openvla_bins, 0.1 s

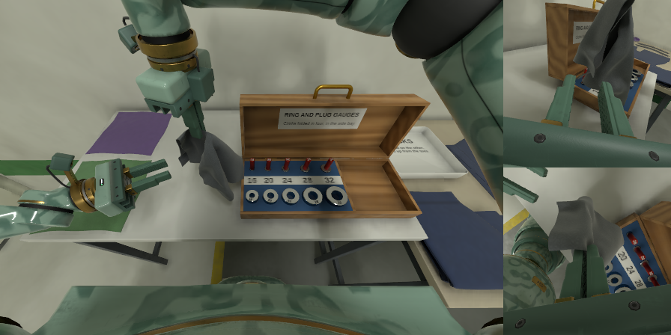R -104 -73 325, -1 59 81, 33 -76 56, 2. L -204 6 385, 88 -36 32, 48 71 -52, 27. Base. Head 0 54. Camera 481, 0 -58 -81

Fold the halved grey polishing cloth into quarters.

128 128 128 128 128 128 11 134 126 129 128 128 127 64 128 128 128 128 128
